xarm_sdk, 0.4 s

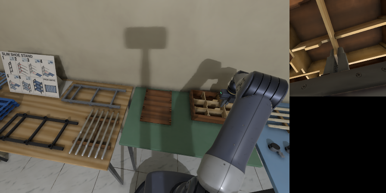R 608 -258 69, 1 0 -100, -1 -100 0, 5. Base. Camera 20 164 718, 67 10 -74, 15 -99 0
arm.set_servo_cartesian([607.8, -258.3, 68.9, 179.9, -0.5, -0.6])
arm.set_gripper_position(35)
base.move(0.0, 0.0, 0.0)

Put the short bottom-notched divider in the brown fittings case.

arm.set_servo_cartesian([607.3, -257.7, 59.9, 179.9, -0.6, -0.6])
arm.set_gripper_position(3)
base.move(0.1, 0.0, 0.0)
